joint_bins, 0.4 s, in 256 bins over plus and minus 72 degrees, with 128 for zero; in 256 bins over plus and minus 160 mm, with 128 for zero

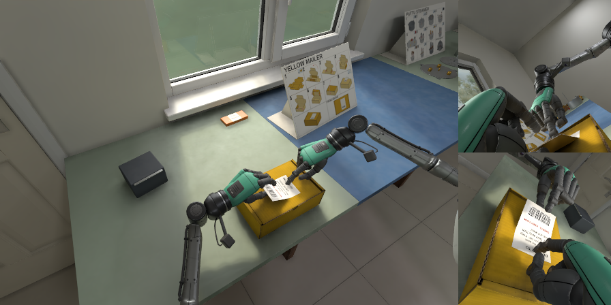R joints 78 31 -60 74 102 -72 -59, 583 -54 75, 0 15 -99, -1 99 15, 0, tips 33 78 94, 29 112 121, 5 41 64, -10 37 59, -22 37 55. L joints 30 31 -14 95 122 -59 -77, 541 85 119, 24 -81 -54, -15 52 -84, 12, tips 15 -26 124, 16 -62 125, 6 -44 72, -10 -41 64, -22 -39 57. Torso joints 167. Base. Camera 157 288 679, 69 -15 -70, -23 -97 -2

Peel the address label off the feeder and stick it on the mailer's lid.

128 128 128 128 128 128 128 0 128 128 128 127 126 128 128 128 128 128 128 128 128 128 128 127 129 130 128 129 127 128 20 128 125 128 128 128 128 128 128 129 128 129 129 128 128 129 128 128 128 128
